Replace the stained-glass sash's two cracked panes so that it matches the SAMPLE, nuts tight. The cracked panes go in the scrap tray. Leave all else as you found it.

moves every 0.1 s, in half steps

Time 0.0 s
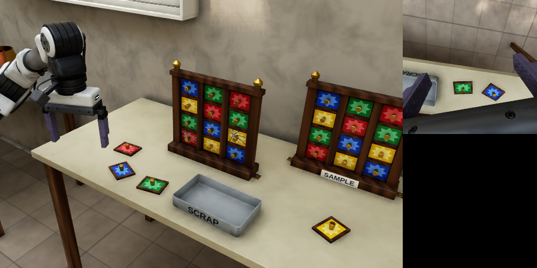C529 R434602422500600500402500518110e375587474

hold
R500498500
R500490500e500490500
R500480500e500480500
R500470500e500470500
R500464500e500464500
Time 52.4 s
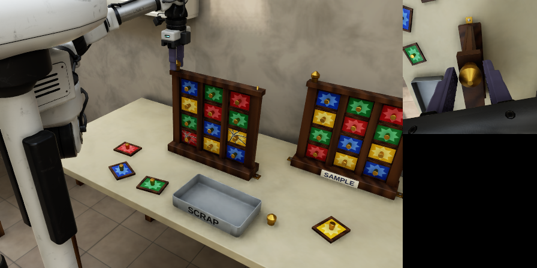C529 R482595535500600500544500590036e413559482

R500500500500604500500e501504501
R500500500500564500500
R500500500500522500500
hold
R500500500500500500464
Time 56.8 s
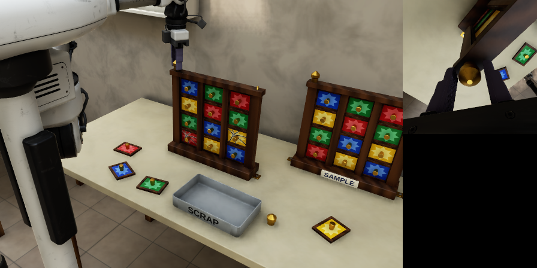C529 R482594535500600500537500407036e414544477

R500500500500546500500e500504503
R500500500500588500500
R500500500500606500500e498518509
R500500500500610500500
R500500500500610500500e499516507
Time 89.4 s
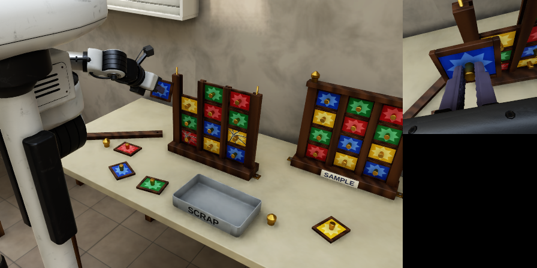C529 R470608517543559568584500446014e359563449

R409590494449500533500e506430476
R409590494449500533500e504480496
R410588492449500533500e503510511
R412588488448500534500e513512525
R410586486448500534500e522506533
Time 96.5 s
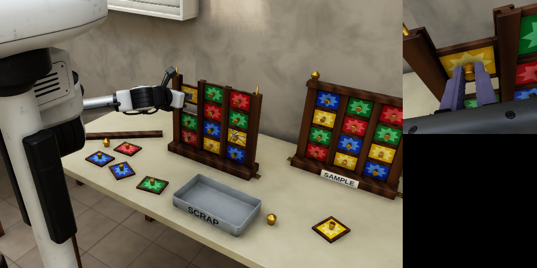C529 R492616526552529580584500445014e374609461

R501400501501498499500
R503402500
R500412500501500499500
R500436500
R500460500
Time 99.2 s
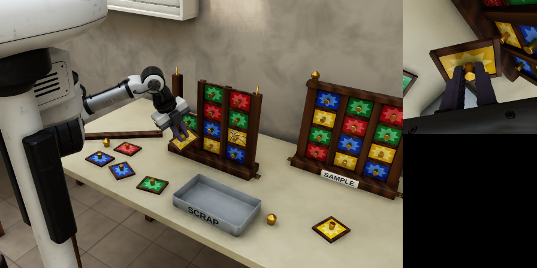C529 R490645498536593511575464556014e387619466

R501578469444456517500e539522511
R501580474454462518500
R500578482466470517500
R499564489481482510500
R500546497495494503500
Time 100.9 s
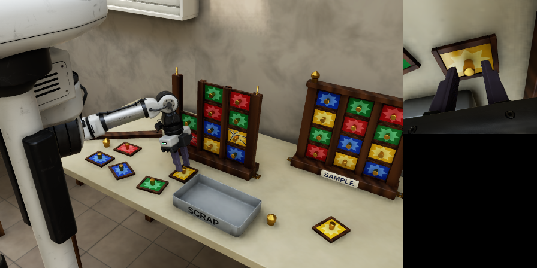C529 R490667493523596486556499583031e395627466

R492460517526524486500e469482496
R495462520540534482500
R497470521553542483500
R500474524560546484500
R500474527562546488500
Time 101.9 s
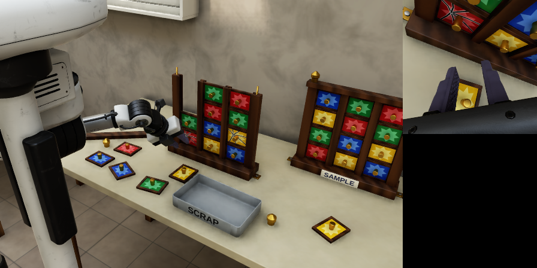C529 R488651506550569553585450485031e373622454

R496470526569528513500
R496470526570524517500
R496468526572518522500
R496464526568514523500
R494462524561510522500
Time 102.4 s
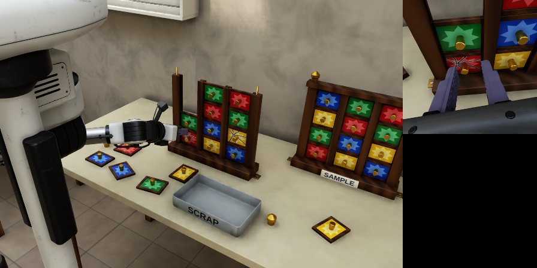C529 R487642513553536577584490447031e368621449

R493468523539504513500
R494474519514500505500
R496486513
hold
hold
hold
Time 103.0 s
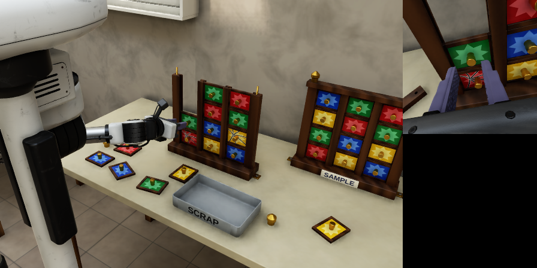C529 R486638516552529581584500446031e367620449

R508506509
R515512522e516514509
R522518533500502500500
R525520538
R520516534
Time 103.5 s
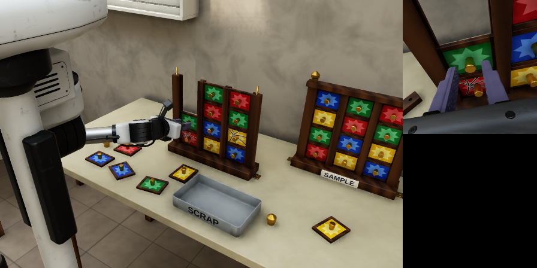C529 R490641522553529580584500445031e372622453

R514510523
R508504512
hold
hold
R499500499500500500469
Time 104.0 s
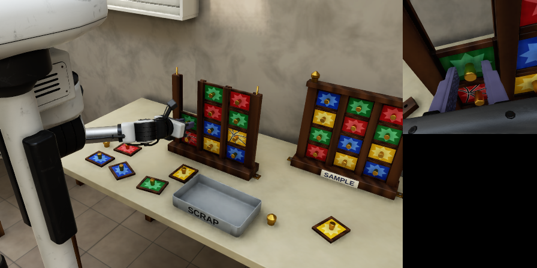C529 R493642526553529580584500445031e375622455

hold
R500500500
hold
hold
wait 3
R500490500
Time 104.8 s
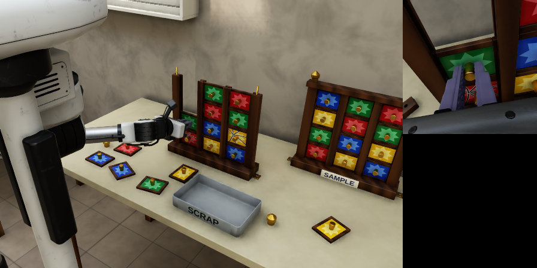C529 R493642526553529580584500445014e375622455

R500476500
R500456500
R500440500
R501422499
R501410499e498450523
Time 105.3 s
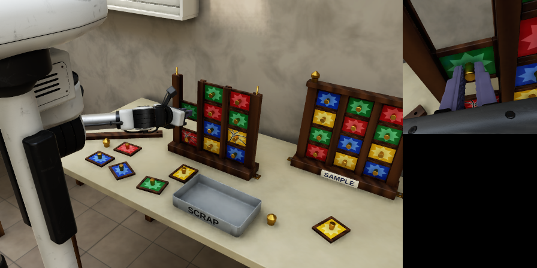C529 R492632526553529580584500445014e373613460

R500404500e497444521
R500402500501498499500e498436523
R500402500
R503406500
R501414501
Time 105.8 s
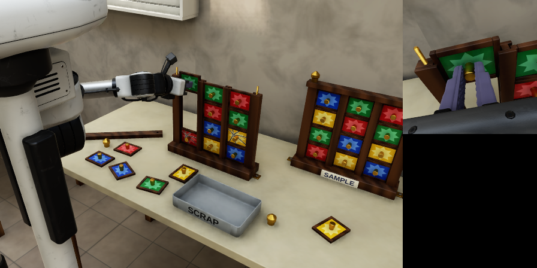C529 R493603526552528581584500446014e373595465

R500424500
R500444500503500500500
R500466500
R500484500
hold
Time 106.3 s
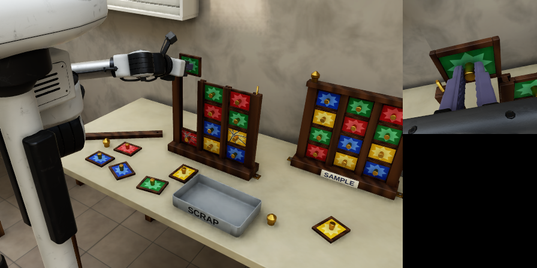C529 R493590526552527581584500446014e373585467

hold
hold
hold
R491500489
R483500477499500499500
R474510463493500499500
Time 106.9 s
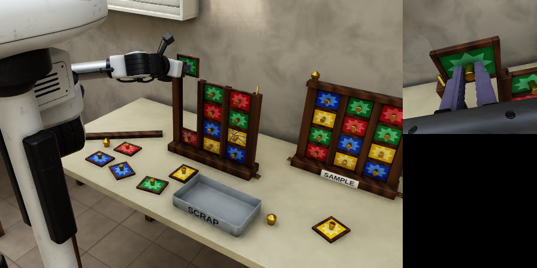C529 R491590523552527581584500446014e372585465

R466528457486500498500
R466558466466498496500
R472584480444496493500
R475596486433492494500
R475596486429486495500e499508499
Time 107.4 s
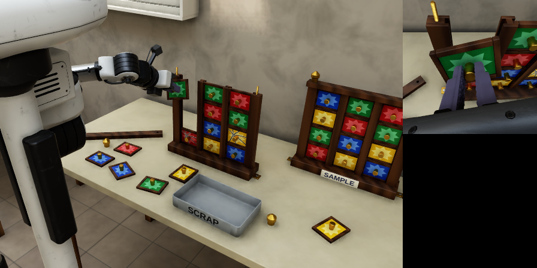C529 R483607516551554567585476454014e365587459

R475594483429482498500e507510507
R474594482429480501500e512510511
R472594483431476505500e514506515
R471592482433474509500
R472590480434472514500
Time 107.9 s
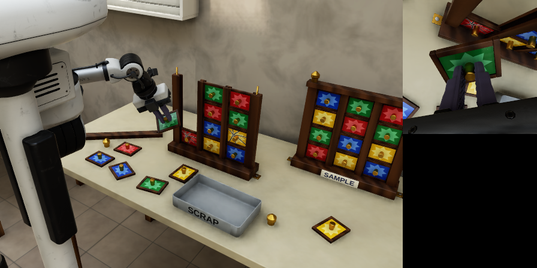C529 R474635510538589524592461500014e368590462

R471588482436470518500
R471586482437468522500
R471586482442468526500e541512532
R475588483450472525500e543514530
R479586487460476523500
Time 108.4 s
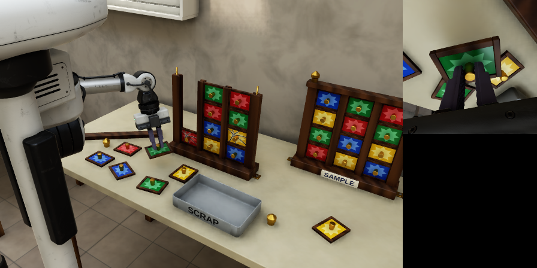C529 R467659506517597480591492541014e379595470

R487570494477486517500
R494552497
R499536499
R500524500500500500517
R500512500
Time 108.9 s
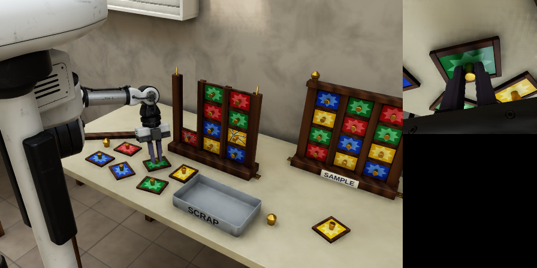C529 R466671505512596474589501545014e383601471

R500504500
hold
hold
hold
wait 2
R499488504
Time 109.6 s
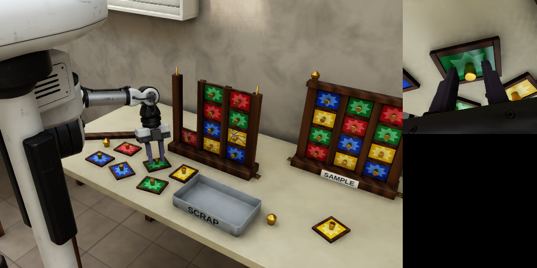C529 R466671505512596474589500545031e384601471

R499476507501500499500
R503470511511506494500e484480494
R509468514523514486500
R514474515536522478500
R516484515547526475500
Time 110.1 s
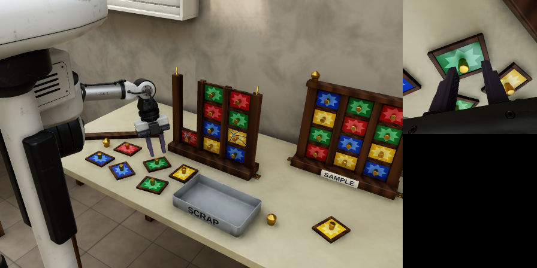C529 R467664508518597485592489537031e378599468

R519488515554530476500
R522490514557530478500e457514458
R523490513559528483500
R523490513559528485500
R523490513560526490500
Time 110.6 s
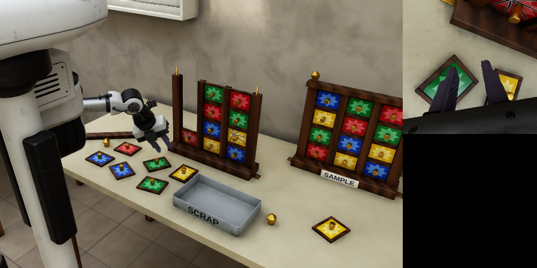C529 R473661512540586530591460492031e367604457

R522490512562522494500
R522488512565520496500
R521486513565518499500e493572451
R519486512565514502500e503582446
R519486512565512505500e511586443
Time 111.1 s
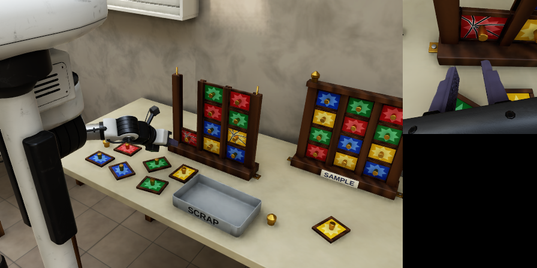C529 R479658514551559562586472457031e364620445

R522484509564508506500
R523484507557504508500
R524486506536502505500
R523492504514500502500
R514496502
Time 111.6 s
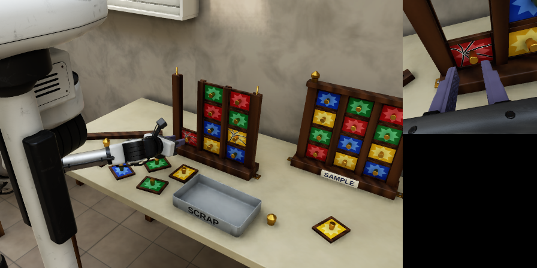C529 R486654516552529580584500445031e370636437

hold
hold
hold
hold
R508508509
R515514522
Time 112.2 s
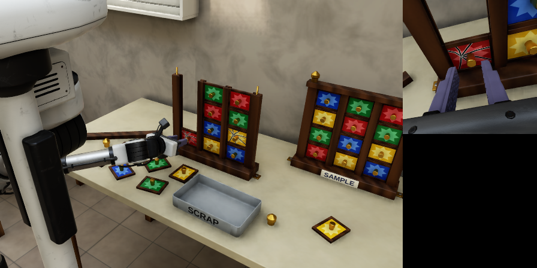C529 R487655517552529580584500446031e372637438

R522518533
R525520535e531514522
R523516531e526512518
R515510522e519506515
R508504512e509502508
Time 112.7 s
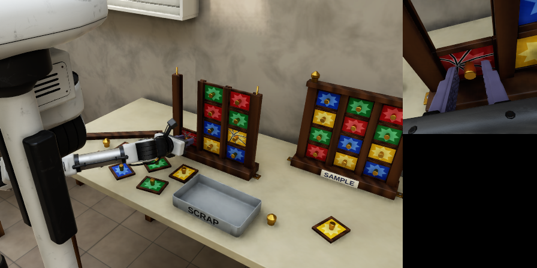C529 R493659525552529580584500446031e378639443

Re503500503
hold
R499500499500500500469
hold
hold
hold
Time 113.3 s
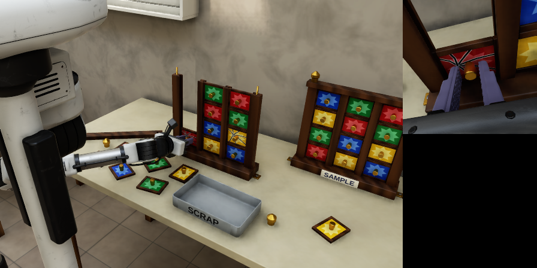C529 R493659526552529580584500446018e379639443

hold
hold
hold
hold
R500488500
R500472500
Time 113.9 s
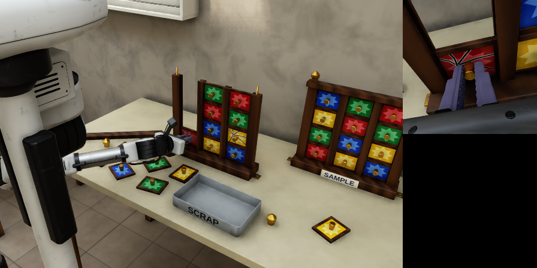C529 R493658526552529580584500446014e379639444

R500450500
R500432500e492466527
R500414500e490458532
R500400500e491448537
R501396501e492442541
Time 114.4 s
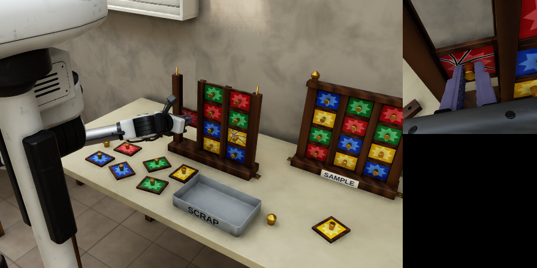C529 R492638526552529580584500446014e376628452

R500398500e494440540
R500396500e496438537
R500396500
R501398501
R500400500501500499500
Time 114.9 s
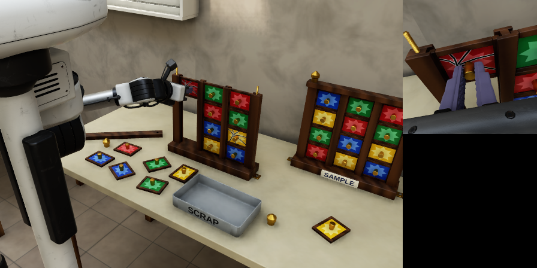C529 R493607526552529580584500446014e375610462

R500404500
R500414500
R500438500
R499462501
R500482503
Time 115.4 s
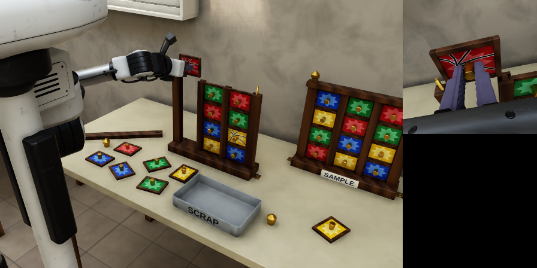C529 R493590526552528580584499446014e375596467

hold
R500500500
hold
R499500499
R492500488
R484500475
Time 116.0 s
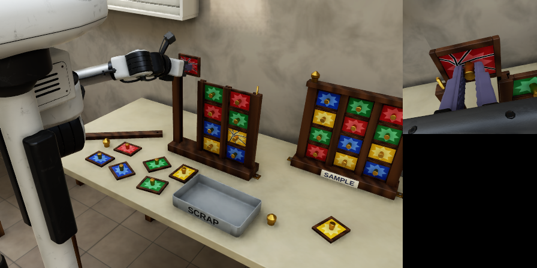C529 R492590525552528580584499446014e374596466

R482506454499500501500
R489518437493500505500e488506489
R510540429484500512500
R536562424471500520500
R548578417460500526500
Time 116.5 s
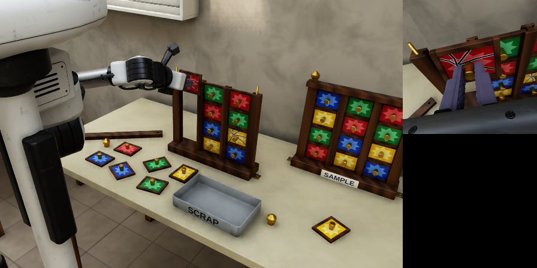C529 R494600506548546575584500446014e376594468

R552586409452500532500
R553588405450500535500
R553586402448500537500
R551586401448500537500
R551584401448502534500
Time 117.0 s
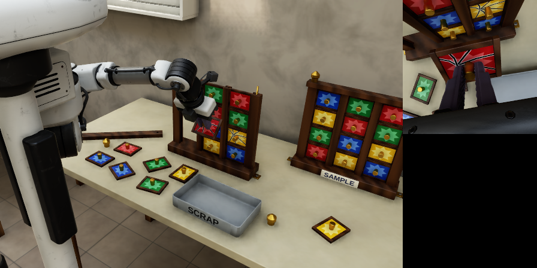C529 R508624479525587542584502445014e406588483

R551582401448502534500e617518522
R550580400448502534500e611502514
R550576400448502534500e609516504
R550574400449500533500e609544493
R546574407453500528500e600560482
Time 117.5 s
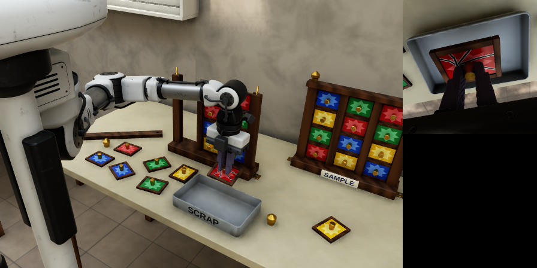C529 R522646452495600495583502444014e438595486

R540572423460502523500e579558477
R524576449473502516500e548552479
R511580475484500509500
R504568493
R501550499
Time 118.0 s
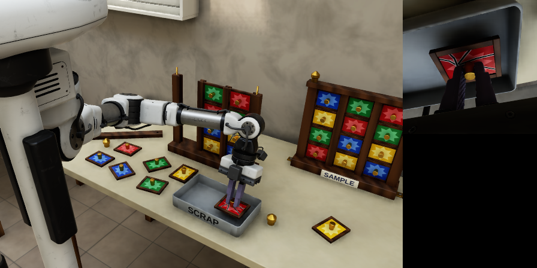C529 R527665442483596477582500443014e450609481

R500534500
R500526500500500500517
R500514500
hold
hold
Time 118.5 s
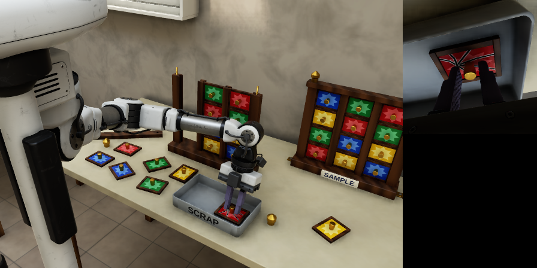C529 R527670442483596477582500443031e450612480

hold
hold
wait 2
R502488504
R505472507
R508450512e506470508
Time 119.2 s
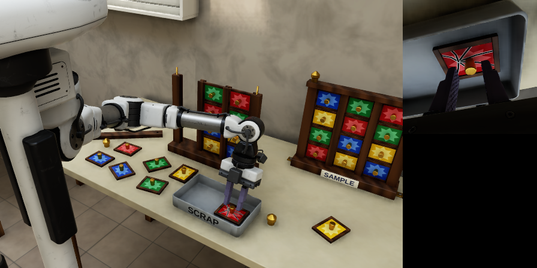C529 R527666443483596477582500443031e450610480

R505438518e503462511
R484448526
R462468533
R434486543500498500500
R411498552500496500500e400492513
